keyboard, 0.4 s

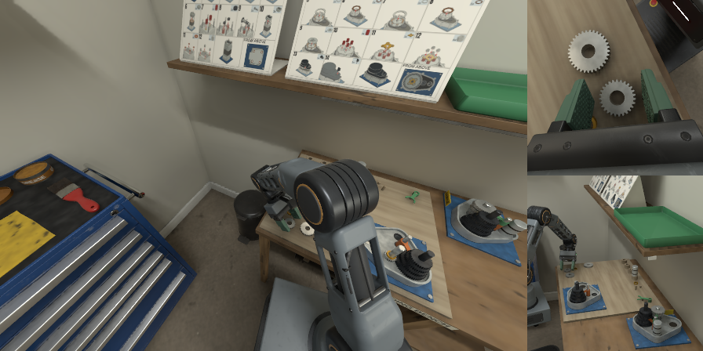R 98 573 320, 51 71 -48, -69 1 -73, 57. Base. Camera 1408, 0 72 69, 100 0 0

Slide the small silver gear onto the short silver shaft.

> d1 x44
